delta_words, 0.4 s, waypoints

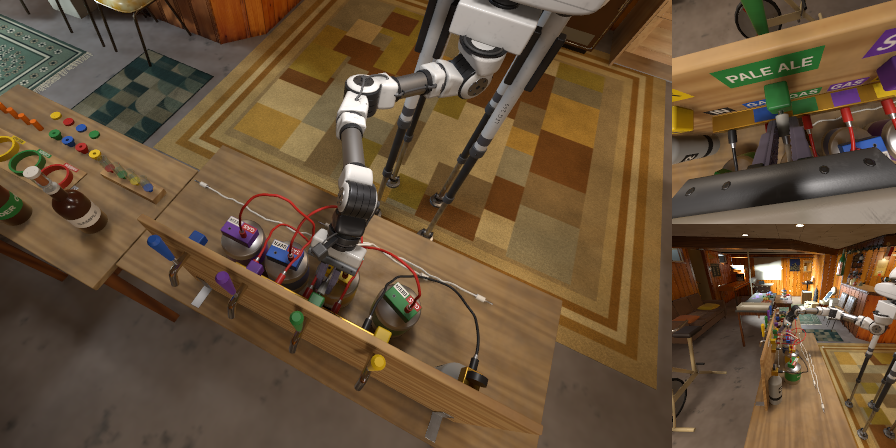R 12 729 231, -26 82 -51, -90 -1 44, 16. Base. Camera 1085, 5 88 47, 100 -5 0

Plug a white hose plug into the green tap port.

R left 7 down 2 near 14 tipnear 2 tipleft 1 close 16 B500500500
